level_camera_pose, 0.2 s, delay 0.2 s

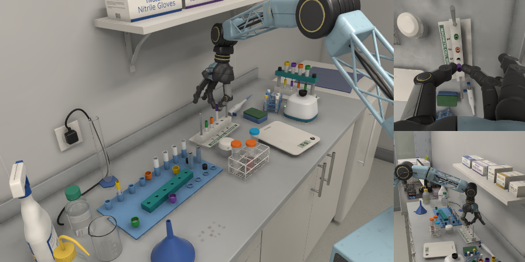R 50 562 1194, -14 98 -10, -68 -2 73, 7, tips 0 -16 175, 30 95 176, 0 14 177, -30 103 173. Base. Camera 1592, -3 50 87, 100 5 0
R513640548486598490432498573007t500500500i500500500m500500500r500500500 B500500500

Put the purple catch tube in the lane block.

R513643548484598491432495573000t500507497m500487495r500505497
